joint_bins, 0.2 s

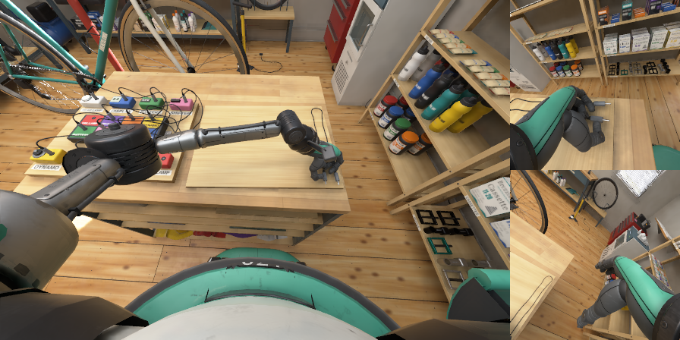R joints 108 50 -59 80 -108 98 -155, 572 -301 426, 0 0 -100, 100 0 0, 96, tips 15 -12 123, 21 106 124, 4 106 125, -13 107 122, -28 104 102. L joints 68 12 -85 90 71 -47 20, 378 -193 15, -32 -18 -93, -49 87 0, 10, tips 18 -29 107, 18 -65 107, 6 -44 74, -10 -40 66, -22 -39 60. Torso joints 251. Base. Head 3 53. Camera 122 4 468, 51 3 -86, 5 -100 -1

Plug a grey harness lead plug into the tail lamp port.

128 128 128 128 128 128 128 255 128 128 128 128 128 128 128 128 128 128 128 128 128 128 128 126 127 127 126 127 130 127 27 128 128 128 128 128 128 128 128 128 128 128 128 128 128 128 128 128 128 128 128 128
